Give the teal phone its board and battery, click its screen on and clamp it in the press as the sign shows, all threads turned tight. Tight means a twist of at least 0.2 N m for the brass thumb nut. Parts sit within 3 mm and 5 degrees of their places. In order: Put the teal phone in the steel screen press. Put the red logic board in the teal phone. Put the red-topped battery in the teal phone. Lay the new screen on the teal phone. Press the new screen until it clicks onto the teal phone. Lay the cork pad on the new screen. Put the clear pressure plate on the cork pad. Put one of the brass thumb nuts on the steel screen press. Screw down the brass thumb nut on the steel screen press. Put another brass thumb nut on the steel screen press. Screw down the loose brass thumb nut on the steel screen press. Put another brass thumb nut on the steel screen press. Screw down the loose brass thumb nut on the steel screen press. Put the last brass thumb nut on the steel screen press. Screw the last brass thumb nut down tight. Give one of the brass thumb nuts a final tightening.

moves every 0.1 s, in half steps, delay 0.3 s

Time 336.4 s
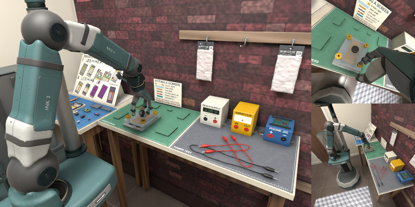C525 R472607464471595485567531568039t515524624i524570625m506585625e431507382

R497524510506448457500t500502500i500499500m500498500
R497528504504480483500t499491502i500504501m500496501
R500528502
R500522500500500500500
R500516500i500501500
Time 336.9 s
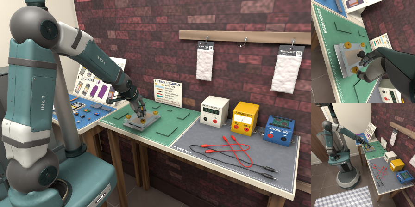C525 R476613467531595497509500600024t516532623i524567624m506573625e429506380

R500510500t500507500i500495500m500494500
Rt501504499i500498500m500499499
Rt502515497i499493499m500494498
R500502500t503526492i499487497m499488496
R500502500t503532487i498483495m499484494
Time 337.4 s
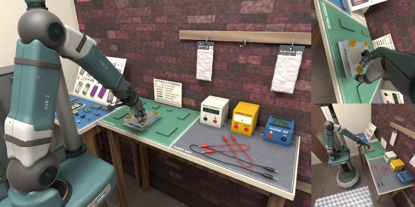C525 R476617468531595497509500600029t515525625i524569625m506569625e430507382

Rt502526489i499488496m499488495
Rt503529487i498487496m500487495
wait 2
Ri498487495
R500502502500502502500
R502502502501510508500
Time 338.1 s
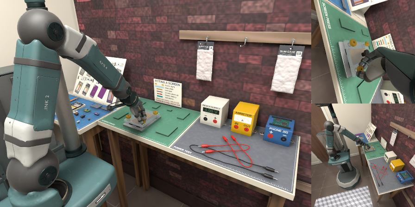C525 R475617468531595497509500600017t516533623i523565625m506565624e430507382

R504500501502518514500
R504500501502522518500
R504500501504524518500
R504500501504524518500
R506500501506524517500
R506500501506524515500
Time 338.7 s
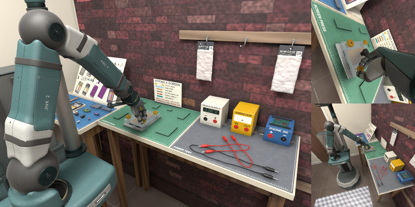C525 R476617468522597495519500598017t515533623i523564624m506565624e431507383

R506500501506524515500
R504500501503516510500
hold
hold
R504500499505512505500
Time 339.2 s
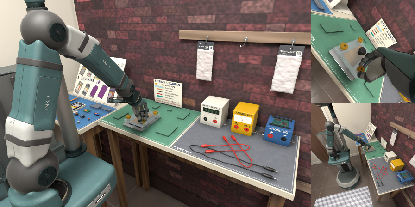C525 R476618468507600497539500592017t513533623i523564624m506565624e431507383

R506500499508522513500
R506500499508526515500
R506500499508524515500t508528487i498488496m499486494
R506500497510526515500
R506500497512526515500
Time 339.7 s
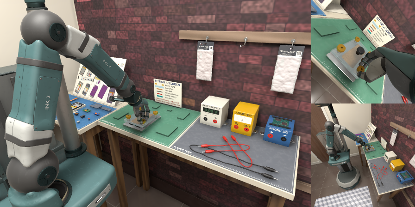C525 R476617468501600500548500588016t513533623i523564624m506566624e431507383

R506500497512526513500
R506500497512524513500
hold
R504500499503506504500
R504500499
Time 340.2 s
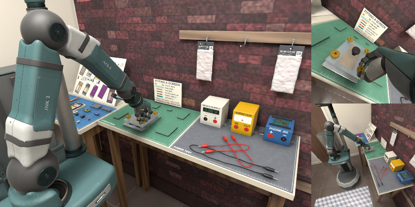C525 R476618468489599509566500575016t513533623i523564624m505565624e432507382

hold
Rt507522491i498490497m500490496
Rt502508498i499497499m500496499
Rt500499500i500501500m500501500
Rt500497500i500503500m500503500
Rt500496500i500505500m500505500
hold
Ri500501500m500499500
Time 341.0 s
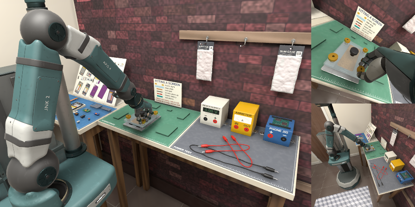C525 R476617468487598513570500571019t512532623i523565624m505566624e432507382

Rt501496500m500499500
Rt502495501i500500501m501500501
Rt502496501i500501501m501502501
R500500500500496498500
R496500503488472483500i500501500
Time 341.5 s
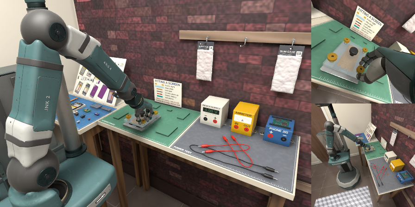C525 R476618468487598513571500571027t513527623i523569624m505569624e432507382

R495500505475442467500
R493498505474428457500
R490500503478430457500
R492500501488456471500
R496500501496482488500t501506500i500494500m500495500
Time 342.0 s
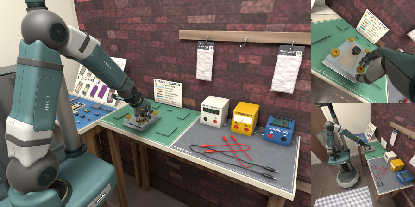C525 R476618468501600500549499587032t514523624i524571625m506570625e431507383

Rt501503500i500498500m500499500
Rt502514497i499493499m500495499
Rt503525491i499488496m500489496
Rt504532487i498483495m499484494
Ri498485495
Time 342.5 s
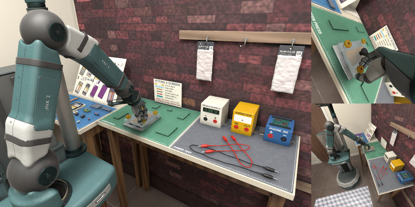C525 R476617468519598496524500597026t515527624i524568625m506568625e431507383

Rt504530487i498485495m499485494
Ri498485495
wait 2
R502500500500502502500
R502500500501508506500
R504500499504516512500
R504498499504520514500
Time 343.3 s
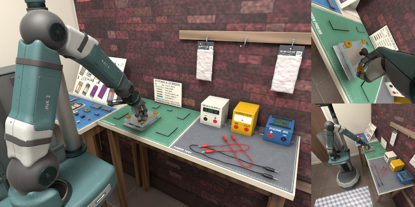C525 R476618468519598496525500597017t515532623i524563625m505564624e431507383

R504498499506522513500
R506500499506522513500
R506500497506522513500
R506500497506522513500
R506500497508522513500t506530487i498488496m500486494
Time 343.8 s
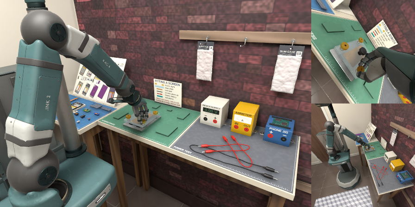C525 R475617468508600497539500592016t515532623i524562624m505565624e431507383

R506500497508522511500
R505500495508522511500
R506500497508522513500
R506500497508520511500t507528488
R504500497505512507500t508527489m500487495
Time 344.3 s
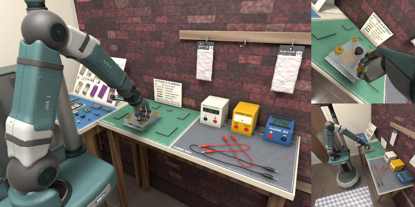C525 R476618468496600503555500583016t513532623i525562625m506565624e432507383

Ri497488496
R502500498502502500500
Rt509526489m499488495
hold
Rt507520493i497491497m499491497
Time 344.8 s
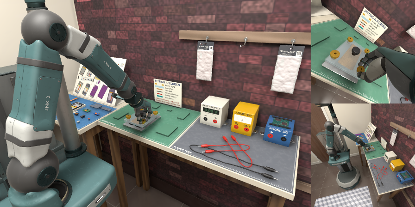C525 R476618468490599508564500577016t513532623i525563625m506565624e432507382

Rt502507498i499497499m500497499
Rt500499500i500501500m501501500
Rt500497500i501503500m501503500
Rt500495500i500505500m500505500
Rt501492500i499506500m500507500
Rt502493501m500503501
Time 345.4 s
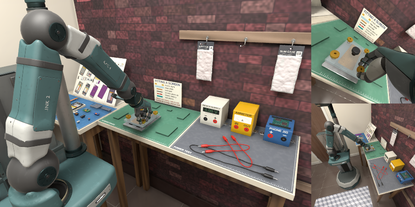C525 R476617468491599509564500576020t512531623i525565625m506566624e432507382

Rt502496501m500500501
hold
hold
R500500500498496498500
R498500502490474485500
R495500505482452472500
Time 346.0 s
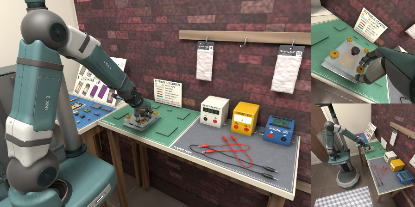C525 R476618468490599509565500576034t514522624i524571625m507571625e432507382

R492500503479440462500
R492500503483442462500
R494498501491464475500
R496500501497486490500t501506500i500494500m500494500
Rt501504500i500498500m500498500
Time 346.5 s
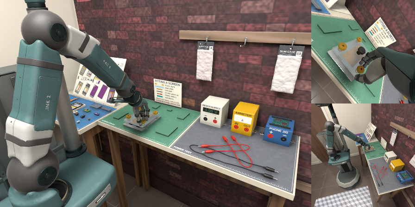C525 R476618468511599496535499594034t515522624i524571625m506571625e431507383

Rt501515497i499494499m500493498
Rt502526491i498488496m499488495
Rt504533486i498483495m499484493
Rt504530487
Rt504530487m500484494
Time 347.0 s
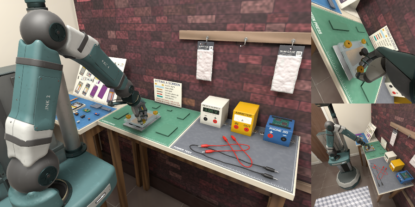C525 R476618468519598496524500597020t515531623i523566625m506566625e431507383

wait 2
Rm499485493
R500498500500502502500
R502498500501508506500
R502498500504516512500
R502498500504520514500
R504500499504522514500t506529487i498488496
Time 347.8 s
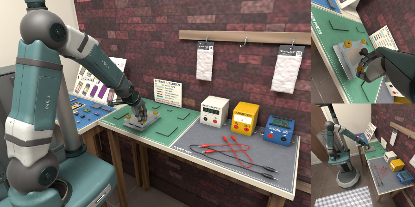C525 R476618468518598496525500597017t515532623i524563624m507564625e431507383

R504500499506522513500
R504498497506522513500
R506498497506522513500
R506500497508522513500
R506500497508522511500
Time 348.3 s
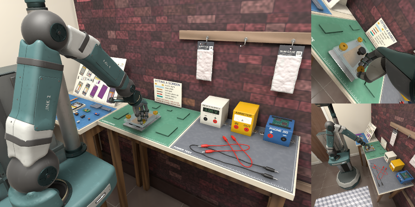C525 R476618468506600497541500591017t514532623i524563624m507565625e431507383

R506500497508520511500
R505500495508522511500
R505500495508520511500t508528488i497490496
R504500497505514507500
hold
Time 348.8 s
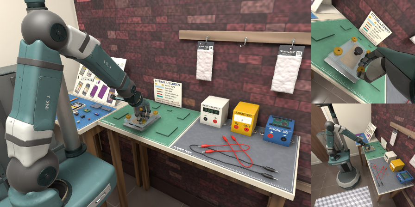C525 R476618468495600503557500582017t513532623i524562624m507566625e432507383

hold
Rt507522492i498491497m499488495
Rt502508498i500497499m499496499
Rt500499500i500501500m500501500
Rt500497500i500503500m500503500
R502500498t501496500i500505500m501505500
Rt502492500i500507500m500506500
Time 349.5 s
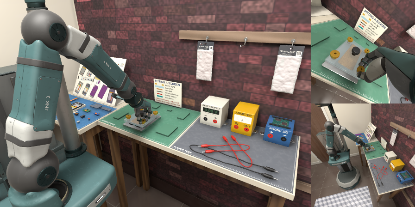C525 R476618468490599508564500577018t513532623i524564624m507565624e432507382

Rt502493501i500505501m500502501
Rt501496501i500501501
Rm499499500
Ri500499500
R500496500
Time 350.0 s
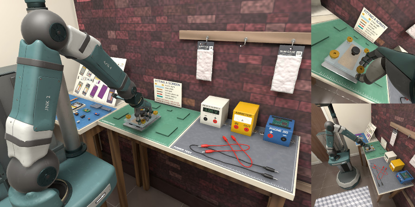C525 R476618468490599508565500576034t514522624i524571625m507571625e432507382

R498474498502500498500t501500500
R495448493505496495500t501495500i500506500m500506500
R489432481510492487500t501483500i500518500m500518500
R484426474517486478500t500482500i500519500m500519500
R480426468520484471500
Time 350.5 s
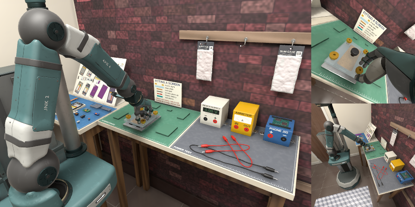C525 R476612467492599509564498577035t515521624i524572625m506572625e430506379

R480430468520486471500
R482440472517488476500
R485452478513490480500t500499500
R492472487507494489500
R497490496501498496500
